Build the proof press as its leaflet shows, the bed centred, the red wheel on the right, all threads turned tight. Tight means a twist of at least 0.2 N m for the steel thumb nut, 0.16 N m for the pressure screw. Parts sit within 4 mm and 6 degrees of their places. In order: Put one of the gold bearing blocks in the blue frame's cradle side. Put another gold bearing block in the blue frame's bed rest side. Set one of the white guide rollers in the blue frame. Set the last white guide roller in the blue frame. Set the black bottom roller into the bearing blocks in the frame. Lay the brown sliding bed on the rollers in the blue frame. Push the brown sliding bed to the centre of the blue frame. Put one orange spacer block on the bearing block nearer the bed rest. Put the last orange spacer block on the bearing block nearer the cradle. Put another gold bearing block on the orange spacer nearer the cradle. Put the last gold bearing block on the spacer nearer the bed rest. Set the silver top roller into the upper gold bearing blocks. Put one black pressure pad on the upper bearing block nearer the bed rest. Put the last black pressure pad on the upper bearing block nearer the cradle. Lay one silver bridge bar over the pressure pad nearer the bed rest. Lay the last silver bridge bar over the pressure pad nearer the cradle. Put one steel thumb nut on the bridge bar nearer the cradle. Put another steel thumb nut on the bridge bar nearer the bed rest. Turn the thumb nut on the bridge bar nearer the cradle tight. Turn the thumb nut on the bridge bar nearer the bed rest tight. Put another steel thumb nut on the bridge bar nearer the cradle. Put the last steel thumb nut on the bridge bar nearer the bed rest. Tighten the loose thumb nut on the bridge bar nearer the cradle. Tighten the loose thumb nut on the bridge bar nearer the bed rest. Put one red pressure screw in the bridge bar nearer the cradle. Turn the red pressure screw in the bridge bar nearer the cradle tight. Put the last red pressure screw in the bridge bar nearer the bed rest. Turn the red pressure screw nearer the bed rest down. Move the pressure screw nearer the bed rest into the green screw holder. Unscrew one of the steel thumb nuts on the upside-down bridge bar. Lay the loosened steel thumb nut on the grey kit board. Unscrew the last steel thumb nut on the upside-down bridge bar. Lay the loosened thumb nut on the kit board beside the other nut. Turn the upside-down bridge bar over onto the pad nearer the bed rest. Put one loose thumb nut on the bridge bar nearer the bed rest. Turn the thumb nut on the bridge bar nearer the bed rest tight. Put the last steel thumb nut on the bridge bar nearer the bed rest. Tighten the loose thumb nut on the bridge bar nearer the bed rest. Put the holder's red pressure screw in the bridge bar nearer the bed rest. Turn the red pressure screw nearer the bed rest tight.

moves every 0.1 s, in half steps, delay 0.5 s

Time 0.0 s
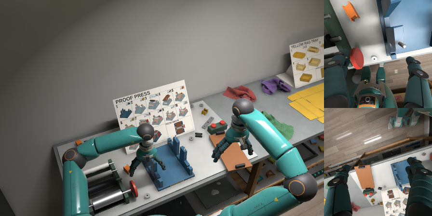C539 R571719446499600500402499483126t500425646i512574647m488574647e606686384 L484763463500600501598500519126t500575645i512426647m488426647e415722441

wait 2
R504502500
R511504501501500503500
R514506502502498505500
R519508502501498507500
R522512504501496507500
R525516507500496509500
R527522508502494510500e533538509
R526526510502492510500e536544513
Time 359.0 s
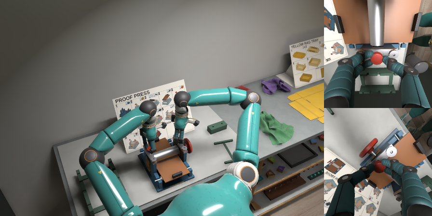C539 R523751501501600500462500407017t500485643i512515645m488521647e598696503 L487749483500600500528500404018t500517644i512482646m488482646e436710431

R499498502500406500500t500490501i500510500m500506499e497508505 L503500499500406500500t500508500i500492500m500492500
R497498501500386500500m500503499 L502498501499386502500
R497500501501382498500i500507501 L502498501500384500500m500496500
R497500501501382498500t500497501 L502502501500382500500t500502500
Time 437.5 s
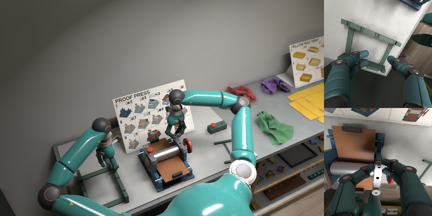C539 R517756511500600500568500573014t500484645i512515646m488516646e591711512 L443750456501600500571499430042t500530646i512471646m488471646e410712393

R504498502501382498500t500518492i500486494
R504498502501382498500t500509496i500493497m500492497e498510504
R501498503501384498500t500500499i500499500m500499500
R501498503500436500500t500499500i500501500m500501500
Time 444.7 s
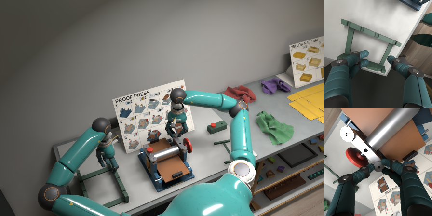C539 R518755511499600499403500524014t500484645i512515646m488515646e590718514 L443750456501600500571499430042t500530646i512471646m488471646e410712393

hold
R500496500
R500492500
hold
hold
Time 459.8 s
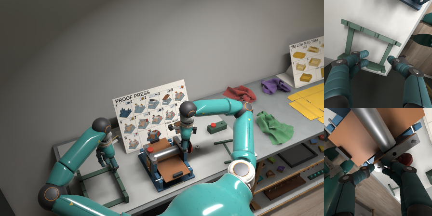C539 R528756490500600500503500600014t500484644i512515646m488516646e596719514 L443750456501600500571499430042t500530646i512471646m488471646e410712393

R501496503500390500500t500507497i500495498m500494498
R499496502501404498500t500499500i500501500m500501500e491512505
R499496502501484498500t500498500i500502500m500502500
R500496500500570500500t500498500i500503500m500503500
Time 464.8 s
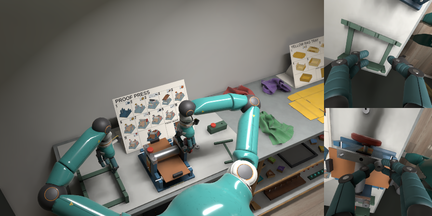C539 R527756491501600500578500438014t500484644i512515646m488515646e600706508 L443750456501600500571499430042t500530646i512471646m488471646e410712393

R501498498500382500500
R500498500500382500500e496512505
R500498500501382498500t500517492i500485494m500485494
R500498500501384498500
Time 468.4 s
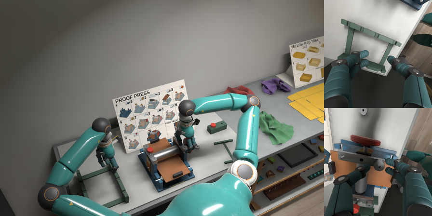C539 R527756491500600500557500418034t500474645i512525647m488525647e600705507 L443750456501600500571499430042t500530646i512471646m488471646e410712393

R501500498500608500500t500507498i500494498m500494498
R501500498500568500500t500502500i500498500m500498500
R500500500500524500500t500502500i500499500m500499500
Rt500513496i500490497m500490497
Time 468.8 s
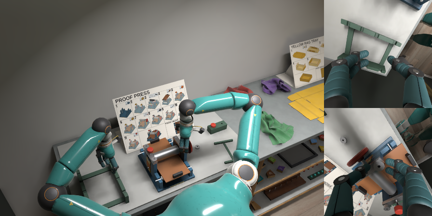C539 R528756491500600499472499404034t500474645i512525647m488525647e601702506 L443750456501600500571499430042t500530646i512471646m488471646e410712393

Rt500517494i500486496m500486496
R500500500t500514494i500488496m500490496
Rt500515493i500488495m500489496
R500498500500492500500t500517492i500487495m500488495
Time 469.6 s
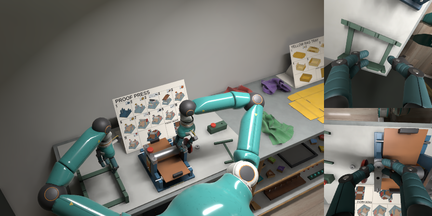C539 R528756491500600499414500449015t500483645i512516646m488515646e602700504 L443750456501600500571499430042t500530646i512471646m488471646e410712393

R497498501501382498500
R497498501500382500500e495510506
R498498499500384500500
R498498499501384498500
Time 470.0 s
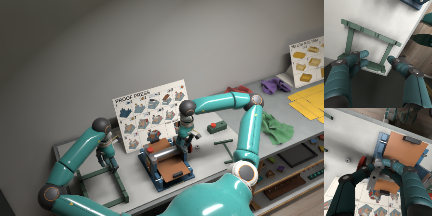C539 R528756491500600499439500421015t500484645i512516646m488515646e602701505 L443750456501600500571499430042t500530646i512471646m488471646e410712393

R496498498501382498500t500515494i500488496e492510507
R498498499500382500500
R499498497500382500500t500515493i500487495
R499498497501382498500t500514494i500488495m500489496e495512506
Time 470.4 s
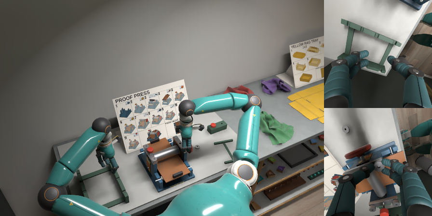C539 R528756491500600499523499403015t500484645i512516646m488515646e601704507 L443750456501600500571499430042t500530646i512471646m488471646e410712393

R499498497501384498500t500513494m500490496
R501498498500384500500
R501498498500382500500e497512505
R501498498501382498500
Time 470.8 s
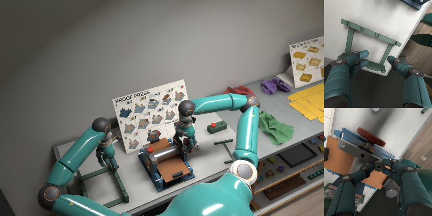C539 R527756491500600500590500456015t500484645i512516646m488515646e599707508 L443750456501600500571499430042t500530646i512471646m488471646e410712393

R500498500501382498500
R500498500501382498500t500516493i500487495m500488495e497514505
R502498501500384500500t500515493i500488495
R502498501500384500500t500517492i500486495m500487495
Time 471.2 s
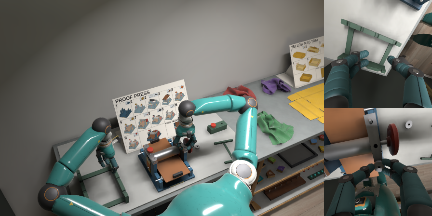C539 R527756491500600500591500542015t500484645i512516646m488515646e598710510 L443750456501600500571499430042t500530646i512471646m488471646e410712393

R502498501501382498500i500487495m500488495e493514506
R501498503501382498500t500518492i500486495m500487495
R501498503501384498500t500520490i500484494m500485494e495516506
R501498503501384498500t500516493i500488496m500488496
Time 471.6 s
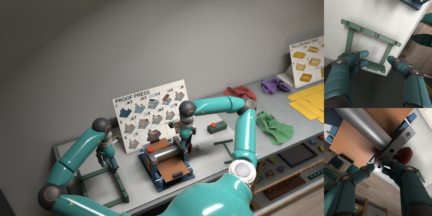C539 R528756490500600500523500597015t500484645i512516646m488515646e598713512 L443750456501600500571499430042t500530646i512471646m488471646e410712393

R499498502501382498500t500506498i500496499m500496499e490516506
R499498502501398498500t500499500i500501500m500501500
R499498502500482500500t500498500i500502500m500502500
R500498500500570500500t500497500i500503500m500504500e506488496
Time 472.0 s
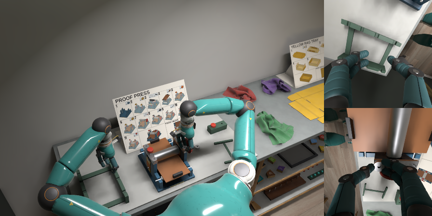C539 R528756490499600500439500579014t500484645i512516646m488515646e597717513 L443750456501600500571499430042t500530646i512471646m488471646e410712393

R499498497500610500500t500497500i500504500m500504500
R499500497499616502500t500493500i500507500m500507500e509476491
R499502497499616502500
R499500497499618502500i500504500
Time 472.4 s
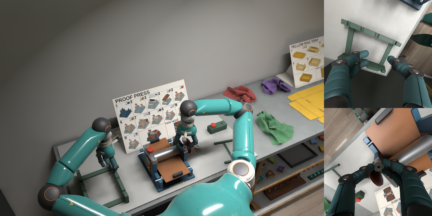C539 R528756491499600500400499506017t500482645i512517646m488516646e595721514 L443750456501600500571499430042t500530646i512471646m488471646e410712393

R498500499499618502500m500502500e505484494
R497500501499616502500
R497500501499616502500e502482492
R497500501499618502500
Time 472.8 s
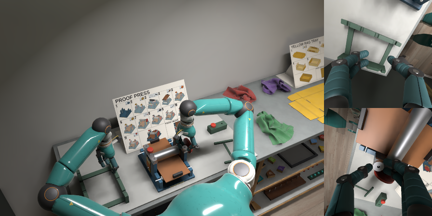C539 R528755491500600500435500576028t500477645i512522646m488522646e597716513 L443750456501600500571499430042t500530646i512471646m488471646e410712393

R497500501500618500500
R497500501500618500500e502480492
R499500502501616503500
R500498500501616503500
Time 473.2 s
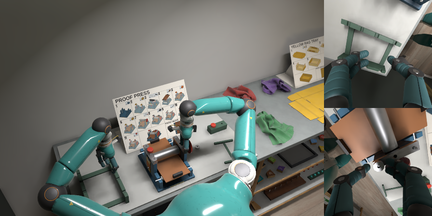C539 R528755490500600500507500600034t500474645i512525647m488524646e598714512 L443750456501600500571499430042t500530646i512471646m488471646e410712393

R500500500499618502500
R501500503500618500500e504482491
R500500504500616500500
R501500503499616502500
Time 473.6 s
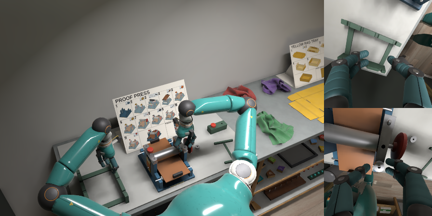C539 R527755491500600500588500547034t500474645i512525647m488524646e598709510 L443750456501600500571499430042t500530646i512471646m488471646e410712393

R502500501499618502500e508486493
R502500501500618500500
R502500501500616500500
R503502499499616502500e507486490
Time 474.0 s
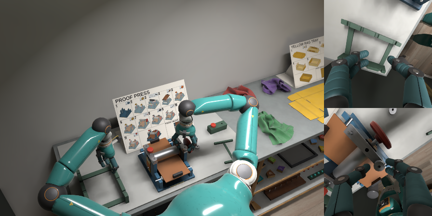C539 R527756491501600500596500471034t500474645i512525647m488524646e599707509 L443750456501600500571499430042t500530646i512471646m488471646e410712393

R503500499501616503500
R503500499502618501500t500504500i500496500m500497500
R503502499500618500500t500512500i500489500m500489500
R501502498499608502500t500506498i500495499m500495499e505486489
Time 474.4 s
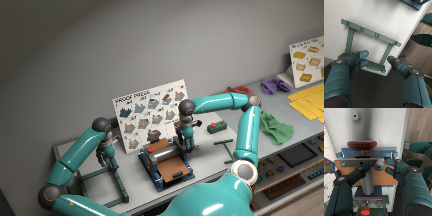C539 R528755492501600500537500407034t500474645i512525647m488524646e600704507 L443750456501600500571499430042t500530646i512471646m488471646e410712393

R500500500499568502500t500502500i500498500m500498500
Rt500499500i500499500m500496500
R500500500500504500500t500498501i500501501m500497501
Rm500496500
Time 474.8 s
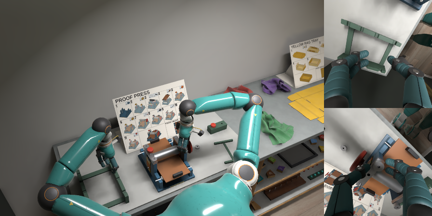C539 R528756491500600500452500413033t500474645i512524647m488524646e601701505 L443750456501600500571499430042t500530646i512471646m488471646e410712393

Rt500507498i500494498m500496498
Rt500519493i500485495m500487495
Rt500527487i500478491m500480491
Rt500521490i500484493m500484493
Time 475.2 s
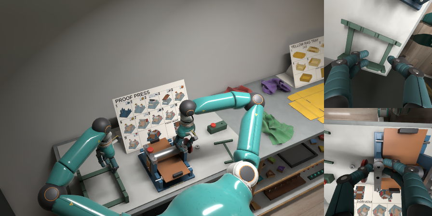C539 R528756491500600500414500449022t500480645i512519646m488518646e602699504 L443750456501600500571499430042t500530646i512471646m488471646e410712393

Rt500516493i500487495m500487495
Rt500515493
Rm500488495
hold
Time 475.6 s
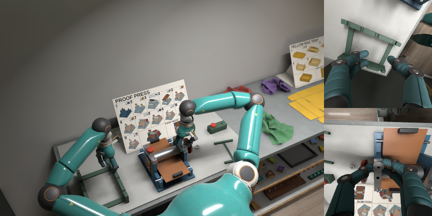C539 R528756491500600500414500449017t500482645i512517646m488515646e602699504 L443750456501600500571499430042t500530646i512471646m488471646e410712393

hold
R500500500500450500500
R500500500501400498500
R499498502501384498500e495508506
R499498502501384498500
R499500502501384498500
R497500501501382498500
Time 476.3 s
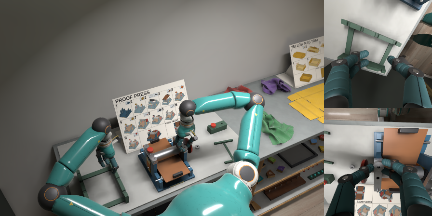C539 R528756491500600500414500449015t500483644i512516646m488515646e602699504 L443750456501600500571499430042t500530646i512471646m488471646e410712393

R497498501501382498500e495510506
R498498499500384500500t500518492i500485494m500486494
R498498499501384498500t500521490i500483493m500483493
R498498499501382498500t500520490i500484493m500484493e494512508
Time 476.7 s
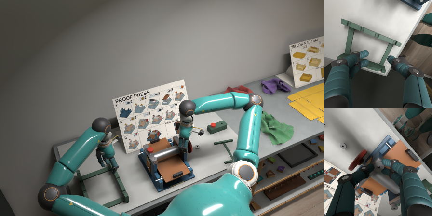C539 R528756491500600500478500402015t500483644i512516646m488514646e601702506 L443750456501600500571499430042t500530646i512471646m488471646e410712393

R498498499501382498500t500515493i500487495m500487495
R498498499500382500500t500516493i500486495
R499498497500382500500t500519491i500484493m500484493e497512505
R499498497501384498500t500521489i500482492m500482492
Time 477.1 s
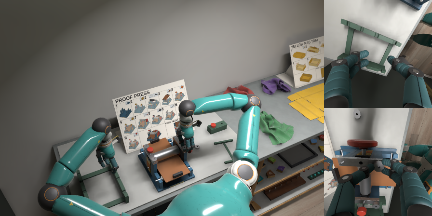C539 R528756491500600500562500422015t500483644i512516646m488515646e600705507 L443750456501600500571499430042t500530646i512471646m488471646e410712393

R501498498501384498500t500522489i500481492m500481492
R501498498500382500500t500517492i500485494m500486494e500512504
R501498498500382500500m500485494
R500498500501382498500t500514494i500487495m500487495
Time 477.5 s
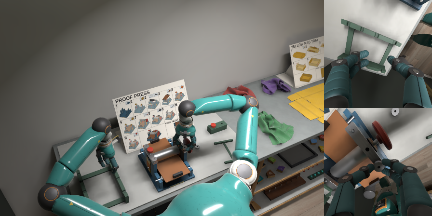C539 R527756491500600500599500511015t500484644i512516646m488515646e599709510 L443750456501600500571499430042t500530646i512471646m488471646e410712393

R500498500501382498500e493514506
R502498501501384498500
R502498501501384498500t500518492i500485494m500485494
R502498501499382497500t500517492i500486494m500486494e495516506
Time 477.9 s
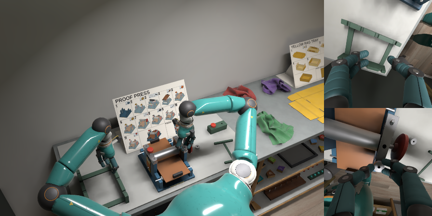C539 R528756490500600500563500578014t500484644i512516646m488515646e598711511 L443750456501600500571499430042t500530646i512471646m488471646e410712393

R502498501499382497500t500515493i500487495m500487495
R502498501501384498500t500511495i500490496m500491496e496512505
R501498503501384498500t500504499i500497499m500497499
R501498503501398498500t500499500i500501500m500501500
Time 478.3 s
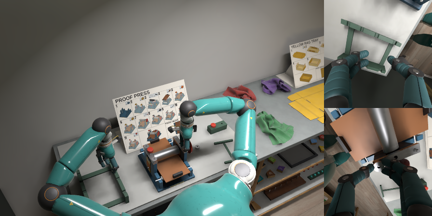C539 R528756490499600500479499598015t500483644i512516646m488515646e598715512 L443750456501600500571499430042t500530646i512471646m488471646e410712393

R500498500500480500500t500498500i500502500m500502500
R501498498499570502500t500497500i500502500m500503500e507486494
R499498497499610502500t500496500i500503500m500504500
R499498497499616502500t500493500i500506500m500508500e507474490
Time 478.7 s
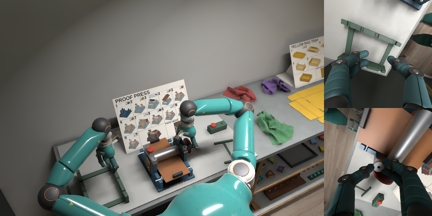C539 R528756491500600500411500545015t500483644i512516646m488515646e596719514 L443750456501600500571499430042t500530646i512471646m488471646e410712393

R499500497499618502500t500495500
R499500497499618502500
R498502499499616502500
R497500501499618502500e506480492
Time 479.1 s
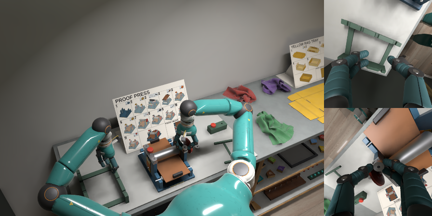C539 R528755491499600500405499531021t500480645i512519646m488517646e596720514 L443750456501600500571499430042t500530646i512471646m488471646e410712393

R497500501499618502500t500499500
R497498501500616500500
R497500501500616500500e499482493
R497500501499618502500
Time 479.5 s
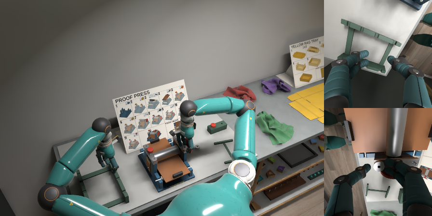C539 R528755490499600500464500593033t500475645i512524646m488525646e597715512 L443750456501600500571499430042t500530646i512471646m488471646e410712393

R499500502501618503500
R499500502501616503500e504482491
R499500502499616502500
R501500503499618502500
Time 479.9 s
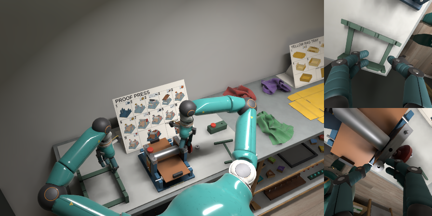C539 R528755490500600500550500587034t500474645i512525646m488525646e598712511 L443750456501600500571499430042t500530646i512471646m488471646e410712393

R501500503499618502500
R502500501500616500500e504484491
R502500501500616500500
R502500501499616502500
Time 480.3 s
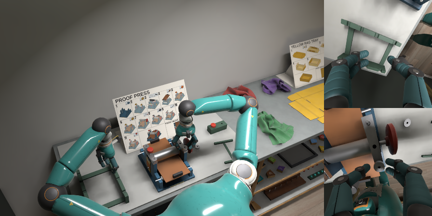C539 R527755491500600501599500515034t500474645i512525646m488525646e599708509 L443750456501600500571499430042t500530646i512471646m488471646e410712393

R502500501499618502500e507484490
R504500502500618500500
R503500499500616500500
R503502499499616502500t500503500i500496500m500497500
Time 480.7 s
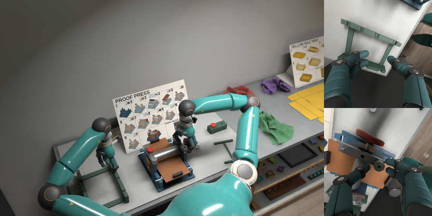C539 R527755491500600500574500433034t500474645i512525646m488525646e600705508 L443750456501600500571499430042t500530646i512471646m488471646e410712393

R503502499501618503500t500510500i500489500m500489500e510484489
R503500499500610500500t500510500
R501498498500568500500t500501500i500499500m500499500
Rt500508497i500493497m500494498
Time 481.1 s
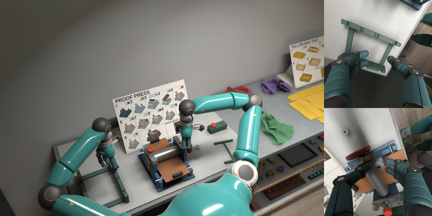C539 R528755492501600500494500400034t500474645i512525646m488525646e601702506 L443750456501600500571499430042t500530646i512471646m488471646e410712393

Rt500517492i500486494m500487494
Rt500519491i500484493m500485494
Rt500515493i500486494m500488495
Rt500516493i500485494m500487495
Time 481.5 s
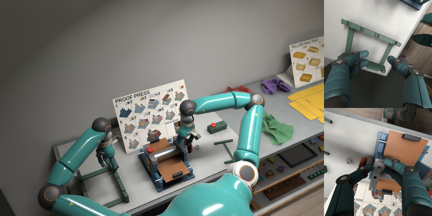C539 R529756491500600500420500440020t500481645i512518647m488518646e602699504 L443750456501600500571499430042t500530646i512471646m488471646e410712393

Ri500485495
hold
hold
hold
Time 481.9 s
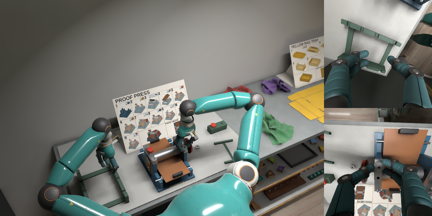C539 R529756491500600500414500448015t500484644i512516646m488516645e602699504 L443750456501600500571499430042t500530646i512471646m488471646e410712393

hold
R497498501500452500500
R496498503500402500500
R496498503501384498500e495508506
R496496503501384498500t500519491i500483493m500486494
R497496501501382498500t500522490i500481492m500483494
R496496500500382500500t500524488i500479491m500481493
R496496500500382500500m500481492e495510506
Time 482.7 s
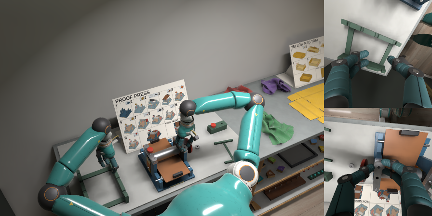C539 R528756491500600500423500436015t500484644i512515646m488516645e602700504 L443750456501600500571499430042t500530646i512471646m488471646e410712393

R496496498501382498500
R496496498501382498500
R496496498500384500500e495510506
R497496496500384500500
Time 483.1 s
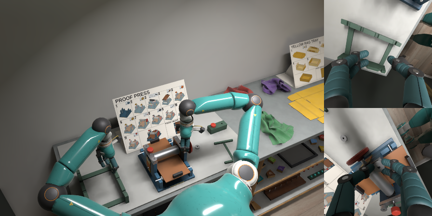C539 R528756491501600500500500400014t500484644i512515646m488516645e601703506 L443750456501600500571499430042t500530646i512471646m488471646e410712393

R499496497501382498500
R499496497501382498500e497510505
R499496497500382500500
R501496498500384500500
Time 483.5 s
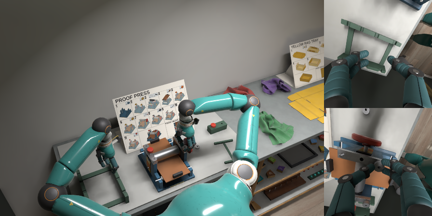C539 R527756491501600500578499438014t500484644i512515646m488516646e599706508 L443750456501600500571499430042t500530646i512471646m488471646e410712393

R501496498500384500500e499514506
R501496498501382498500
R503496499501382498500
R502496501500382500500e500512504
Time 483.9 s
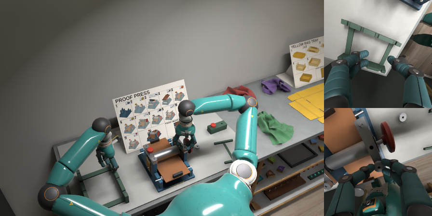C539 R527756491501600500598499522014t500485644i512515646m488516646e598709510 L443750456501600500571499430042t500530646i512471646m488471646e410712393

R502496501500384500500
R502498501501384498500
R502502501499382497500e493516506
R503502504499382497500
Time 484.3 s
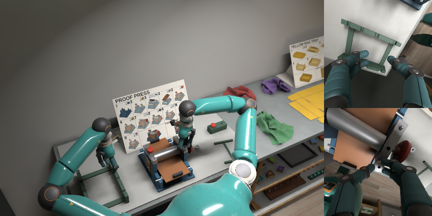C539 R528755490500600501545500590014t500484644i512515646m488516646e598712511 L443750456501600500571499430042t500530646i512471646m488471646e410712393

R503500504501384498500
R501498503501384498500e492518507
R501498503501390498500
R501498503501432498500t500522489i500480491
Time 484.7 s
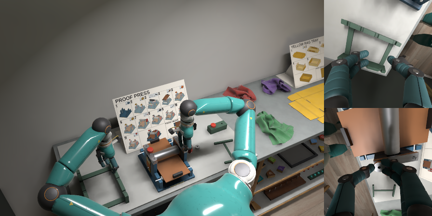C539 R528755490499600500458499591014t500484644i512515646m488516646e597716513 L443750456501600500571499430042t500530646i512471646m488471646e410712393

R499498502500476500500
hold
hold
R505478503500518500500
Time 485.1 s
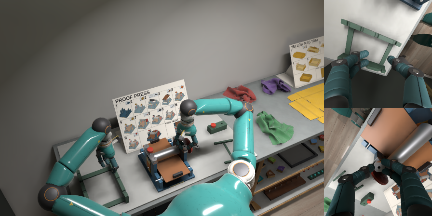C539 R528755491500600499403500525014t500484644i512515646m488516646e596720514 L443750456501600500571499430042t500530646i512471646m488471646e410712393

R511458505500538500500
R525468512500558500500t500520491i500482492m500483493e533474487
R542492520500572500500t500514494i500486494m500487495
R552510525500578500500
